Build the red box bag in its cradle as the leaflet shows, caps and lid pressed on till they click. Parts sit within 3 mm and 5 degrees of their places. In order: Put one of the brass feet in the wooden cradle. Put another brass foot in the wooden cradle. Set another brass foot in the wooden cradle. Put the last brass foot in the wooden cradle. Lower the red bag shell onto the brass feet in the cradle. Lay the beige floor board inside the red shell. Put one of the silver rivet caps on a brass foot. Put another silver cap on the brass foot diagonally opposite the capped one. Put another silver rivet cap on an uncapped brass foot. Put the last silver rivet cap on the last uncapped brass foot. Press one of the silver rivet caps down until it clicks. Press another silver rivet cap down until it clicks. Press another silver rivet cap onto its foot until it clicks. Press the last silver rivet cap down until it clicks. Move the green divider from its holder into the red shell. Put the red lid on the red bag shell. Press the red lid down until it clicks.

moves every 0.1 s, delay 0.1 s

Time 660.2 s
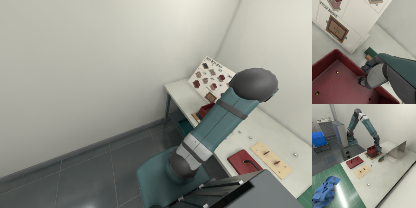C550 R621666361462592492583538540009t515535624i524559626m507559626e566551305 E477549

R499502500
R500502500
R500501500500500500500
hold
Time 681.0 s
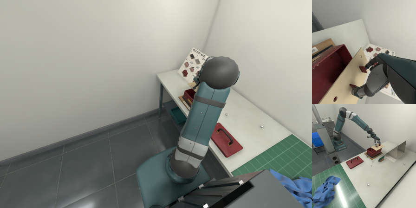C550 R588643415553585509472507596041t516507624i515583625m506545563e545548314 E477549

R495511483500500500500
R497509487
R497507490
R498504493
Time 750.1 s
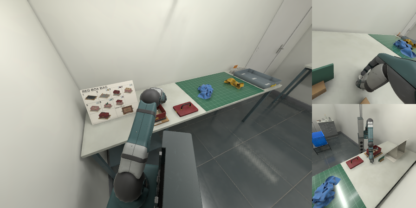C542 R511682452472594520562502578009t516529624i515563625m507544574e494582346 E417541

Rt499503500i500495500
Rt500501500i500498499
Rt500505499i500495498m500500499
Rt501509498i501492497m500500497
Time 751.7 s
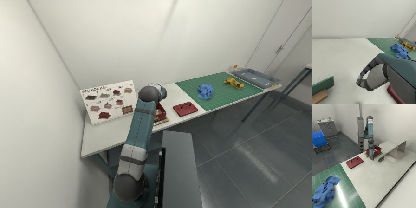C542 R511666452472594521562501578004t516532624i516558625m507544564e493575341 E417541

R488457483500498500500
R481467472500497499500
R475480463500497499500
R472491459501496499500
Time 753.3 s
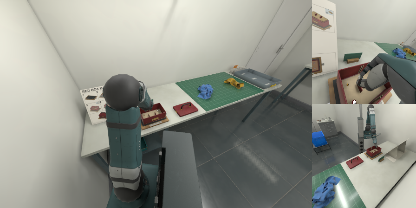C542 R480657404471594519548497588005t516532624i516558625m507545563e479545307 E417541

R500508501
R500506500t502510498m500500499
R500503500
R500501500
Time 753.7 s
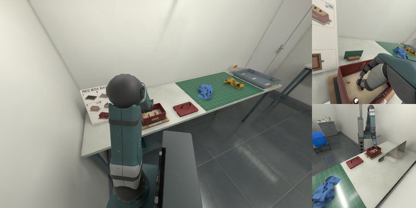C542 R480661404471594519548497588005t516532624i516558625m507545563e480547310 E417541

hold
hold
hold
R493508504500498500500
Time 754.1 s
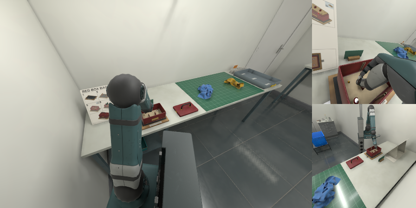C542 R480661404471594519548497588004t516532625i516558625m507545562e480547310 E417541

R486517507500497500500
R484521509500496500500
R486519507500497500500
R491515504
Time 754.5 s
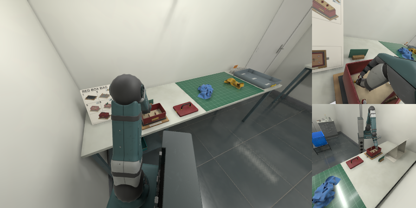C542 R475668407471594518544497590004t516532625i516558625m507545562e479550315 E417541

R496511502
R499508500
R499505500501500500500
R500504500
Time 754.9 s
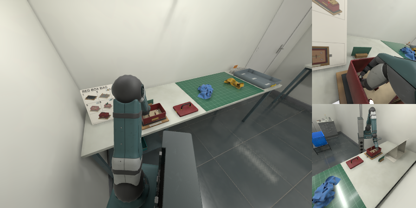C542 R473672407470594517543497590004t516532625i516558625m507545562e478553320 E417541

R500503500
R500502500
R500501500
hold
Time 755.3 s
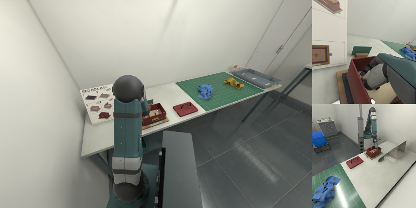C542 R473673407470594518543496590004t516532625i516558625m507545562e478553321 E417541

hold
Rt500505499i500495499
Rt499500500i500499500
Rt500498500i500502500
Rt500496500i500504500
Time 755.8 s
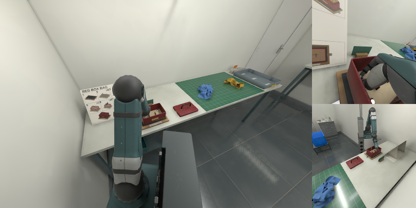C542 R473673407470594518543496590005t516532625i516559626m507545562e478553321 E417541

Rt501496500i500504500
Rt500497500i500504500m500500501
Rt499500500i499503500m500499505
Rm500499506
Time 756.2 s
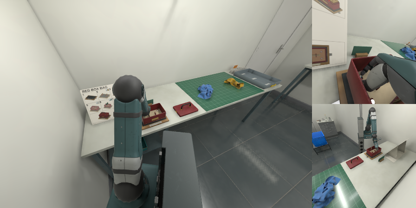C542 R473673407470594518543496590012t516527625i516563626m507545563e478553321 E417541

Rm500497506
Rm500498505
R500495499
R501487499m499500502
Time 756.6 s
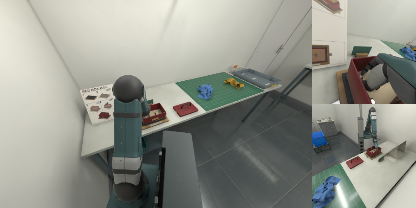C542 R473673407470594518543496590011t515528625i515565626m507542570e478553321 E417541

R508478496499502500500m499500502
R519472490498505501500m500501502
R523472489497508503500
R519479493494511506500m500501501
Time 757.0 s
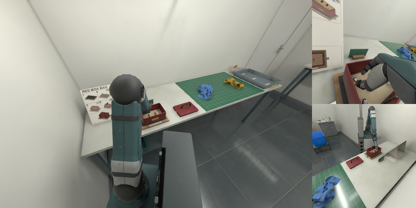C542 R477665405470594518546497589011t515528625i515565626m506542573e479549314 E417541

R514486498491513509500m500501501
R512490501489514510500
R511490501489514509500
R510491501490514509500
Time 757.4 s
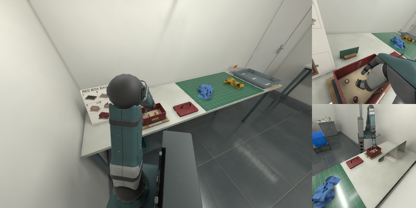C542 R483658404463592513561513578011t515528625i515565626m507543574e481546309 E417541

R510491501490514508500
R510491500490514508500
R510491500490514508500
R510491500490514507500
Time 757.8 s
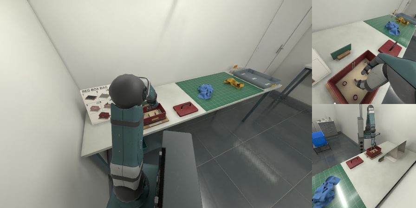C542 R487654404454588509572532561011t515528625i515565626m507544574e482547309 E417541

R510491501489515507500
R510492501489515506500
R509492500490515506500
R509491500490515505500
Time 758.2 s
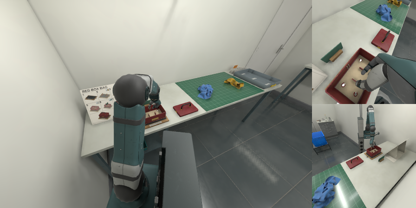C542 R491650404447584506579548538011t515528625i515565626m507544574e483548312 E417541

R509491500489515505500
R509491501489515505500
R509491500489515504500
R509491500489515503500
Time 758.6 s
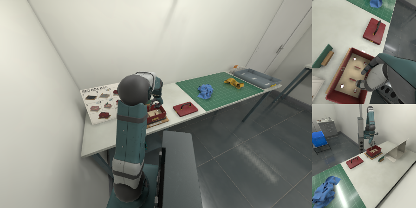C542 R494646404442581506581557512011t515528625i515565626m507544574e485550315 E417541

R507493500492512502500
R503496500496506501500
hold
hold
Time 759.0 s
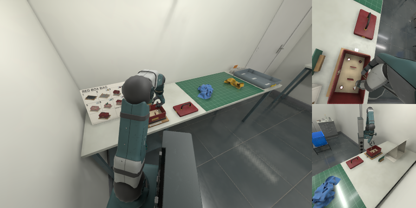C542 R497643404440580507579560492011t515528625i515565626m507544574e487552318 E417541

hold
Rt504502500i500502500m500500501
Rt528515496i499525500m499502517
Rt546533484i504553491m497527545
Rt544549468i509565477m496579543
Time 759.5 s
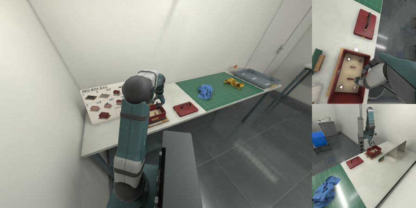C542 R497643404440580506579560492011t534536624i515581627m506544586e487552318 E417541

Rt518555458i509550472m499605506
Rt493546463i508526480
Rt488526479
Rt494509492i503501499m501506494
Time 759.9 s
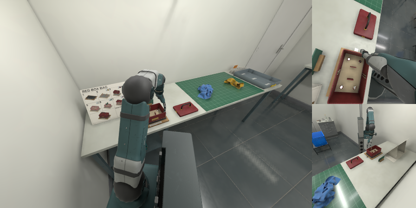C542 R497643404440580506579560492032t563598577i525642599m504649607e487552318 E417541

Rt498496506i502491508m500477516
Rt493488514i502483515m500419517
Rt484482517i502479516m501395477
Rt477482514i501478514m501423441
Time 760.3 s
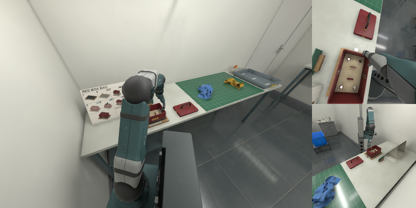C542 R497643404440580506579560492002t554594585i528630610m504592626e487552318 E417541

Rt482488508
Rt491495502i500491504
Rt497498499m500501493
Rt500498500
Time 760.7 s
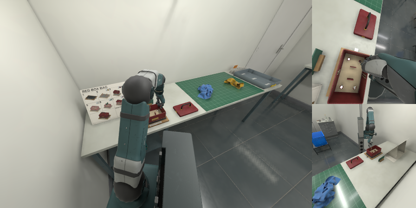C542 R497643404440580506579560492000t534580595i529611621m505540566e487552318 E417541

R500511501t500497500
R501530502
R501539502t499499500
R501533501
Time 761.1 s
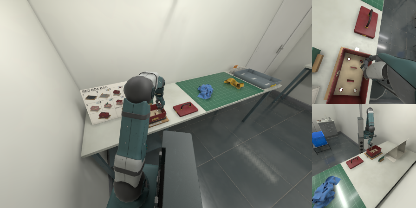C542 R497651405440580506579560492000t533578595i529610621m505541564e487554321 E417541

R500523500
R500516499
R500511500
R500507500
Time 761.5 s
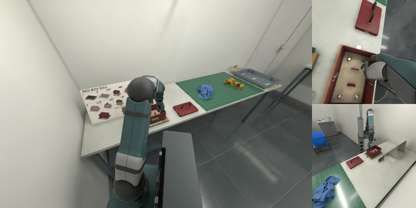C542 R497661405440580506579560492000t533578595i529610621m505541564e488557325 E417541

R500504500
R500502500
R500502500
hold
hold
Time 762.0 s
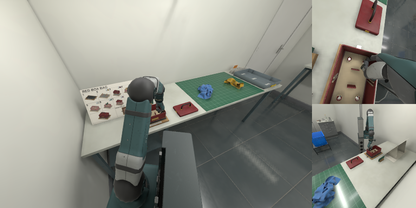C542 R497662405440580507579560492000t533578595i529610621m505541564e488557326 E417541

R499502500
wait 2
R499504500
R498505500
R497507500
R496508500i501501500
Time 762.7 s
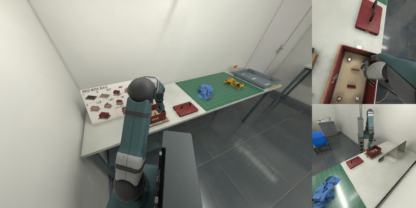C542 R497662405440580507580560492000t533578595i528609621m505541564e488557326 E417541

R496510500
R496511500
R495512500498499500500
R494514500
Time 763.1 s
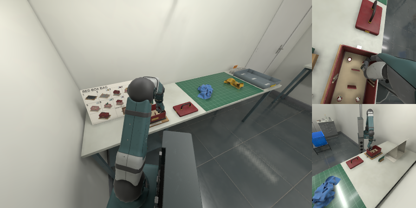C542 R497662406440580508580560493000t533578595i528609622m505541564e488557327 E417541

hold
hold
R496511500i503502500
R497508499
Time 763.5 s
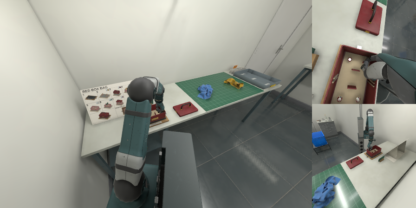C542 R497662406441580508580560493000t533578595i528609622m505541564e488557327 E417541

R498505500
R499502500498500500500i502503499
R499502500
R500502500
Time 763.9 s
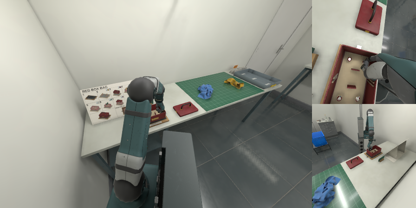C542 R497662405440580507580560492000t533578595i529610622m505541564e488557326 E417541

hold
R500502500499500500500
hold
hold
R500491500
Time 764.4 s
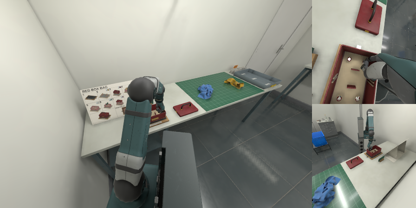C542 R497662405440580507579560492000t533578595i530609622m505541564e488557326 E417541

R500478500i500502499
R500462500500498500500i499501499
R500454500500496500500i499500499
R502462502500490500500i499499500
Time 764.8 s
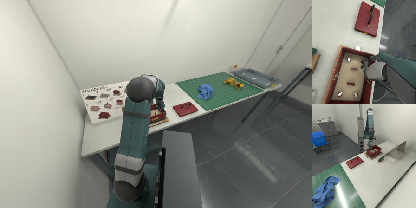C542 R497654405440580506580560492000t533578595i530611621m505541564e488555322 E417541

R503476503499484500500
R503489504499482500500
R503496504500481500500
R503499503500481500500
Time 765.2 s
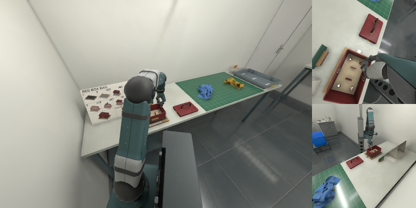C542 R498642405440580494579560507000t533578595i529610621m505541564e488554321 E417541

R503500503500481500500
R503500503500482500500
R502501503500482500500
R502501503500482500500
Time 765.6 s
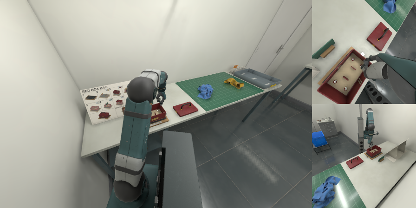C542 R500642406444580478574560529000t533578595i529610621m505541564e489556323 E417541

R502500503500481500500
R503500503500481500500
R502500502500482500500
R502500502500482500500
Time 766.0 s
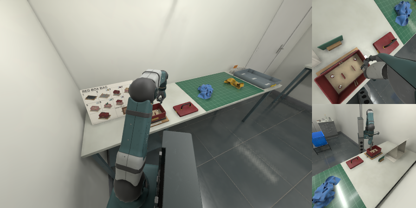C542 R501642407452580463564560548000t533578595i529610621m505541564e489558326 E417541

R502500502500481500500
R502500503500481500500
R502500503500482500500
R502500502500482500500
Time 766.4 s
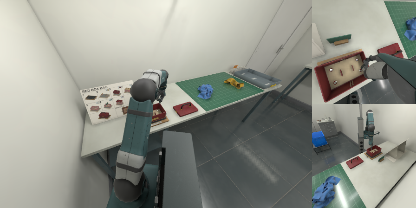C542 R502642407464580452548560563000t533578595i529610621m505541564e490560328 E417541

R502501502500482500500
R501503502500481500500
R501508502500482500500
R501520501500484500500
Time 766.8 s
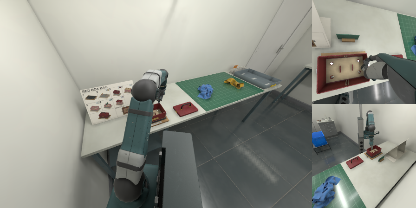C542 R503642408478580444529560574000t533578595i529610621m505541564e490562331 E417541

R501531501500488500500
R501535500500493500500
R501533500
R500524500
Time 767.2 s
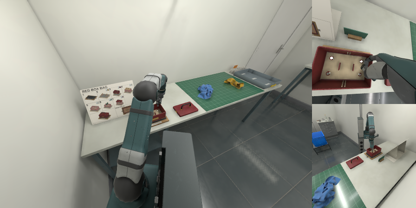C542 R504653408488579440515561578000t533578595i529610621m505541564e491565334 E417541

R500517500
R500509500
R500505500
R500503500
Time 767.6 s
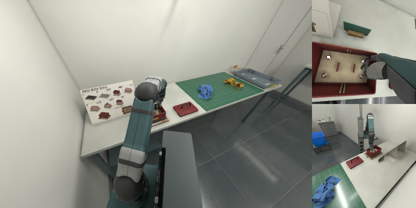C542 R504661408488580441515561578000t533578595i529610621m505541564e491568336 E417541

R500503500
hold
R500502499
R500502499500500500500
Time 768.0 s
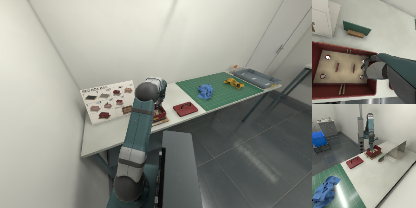C542 R504662409488580441515560578000t533578595i529610622m505541564e491568337 E417541

hold
hold
R499503499
R499505498
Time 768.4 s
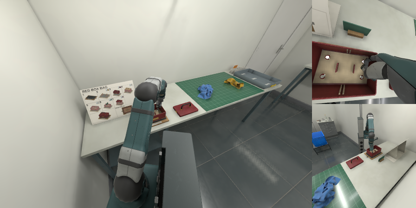C542 R505662409489580442516559579000t533578595i529609622m505541564e491568336 E417541

R499506497
R499507497
R499509496i501502499
R499510496
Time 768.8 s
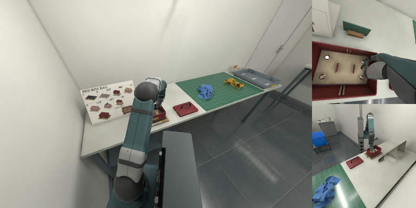C542 R504663409489582443516558580000t533578595i528609622m505541564e491567336 E417541

R498511495
R498512495
R498513494
R498515494
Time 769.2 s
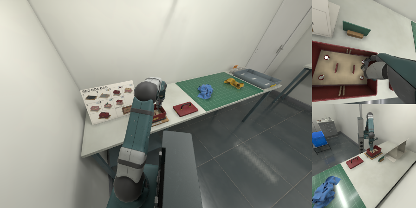C542 R504663409489583445516556581000t533578595i529608622m505541564e491566336 E417541

hold
hold
R498511495
R499508496i500503499
